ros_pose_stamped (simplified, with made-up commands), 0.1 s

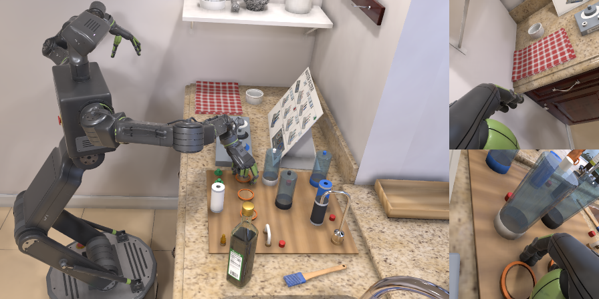R 532 -325 23, 0 0 -100, 52 -85 0, 67, tips 15 6 124, 24 87 125, 6 88 125, -10 41 66, -21 39 60. L 260 403 251, 0 -1 -100, -100 0 0, 96, tips 15 12 123, 21 -106 124, 4 -106 125, -13 -107 122, -28 -104 102. Base. Camera -95 -1439 1022, 36 74 -57, 92 -39 7
right_pose: {position: {x: 0.5320, y: -0.3249, z: 0.0230}, orientation: {x: -0.963, y: -0.270, z: -0.001, w: 0.002}}
right_gripper: {position: 0.0666}
right_thumb: {thumb_x: 0.0153, thumb_y: 0.0061, thumb_z: 0.1243}
right_index: {index_x: 0.0236, index_y: 0.0875, index_z: 0.1255}
right_middle: {middle_x: 0.0063, middle_y: 0.0879, middle_z: 0.1254}
right_ring: {ring_x: -0.0096, ring_y: 0.0405, ring_z: 0.0661}
right_little: {little_x: -0.0213, little_y: 0.0389, little_z: 0.0597}
left_pose: {position: {x: 0.2603, y: 0.4032, z: 0.2508}, orientation: {x: 0.708, y: -0.706, z: 0.003, w: 0.002}}
left_gripper: {position: 0.0960}
left_thumb: {thumb_x: 0.0150, thumb_y: 0.0120, thumb_z: 0.1231}
left_index: {index_x: 0.0211, index_y: -0.1057, index_z: 0.1242}
left_middle: {middle_x: 0.0040, middle_y: -0.1062, middle_z: 0.1253}
left_ring: {ring_x: -0.0125, ring_y: -0.1069, ring_z: 0.1215}
left_little: {little_x: -0.0281, little_y: -0.1044, little_z: 0.1022}
base: {forward: 0.0000, left: 0.0000, turn_left: 0.000}

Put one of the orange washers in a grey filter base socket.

right_pose: {position: {x: 0.5317, y: -0.3249, z: 0.0228}, orientation: {x: -0.963, y: -0.270, z: -0.002, w: 0.003}}
right_gripper: {position: 0.0580}
right_thumb: {thumb_x: 0.0153, thumb_y: 0.0111, thumb_z: 0.1243}
right_index: {index_x: 0.0236, index_y: 0.0825, index_z: 0.1255}
right_middle: {middle_x: 0.0063, middle_y: 0.0829, middle_z: 0.1254}
right_ring: {ring_x: -0.0097, ring_y: 0.0408, ring_z: 0.0660}
right_little: {little_x: -0.0208, little_y: 0.0390, little_z: 0.0595}
left_pose: {position: {x: 0.2601, y: 0.4033, z: 0.2507}, orientation: {x: 0.708, y: -0.706, z: 0.003, w: 0.001}}
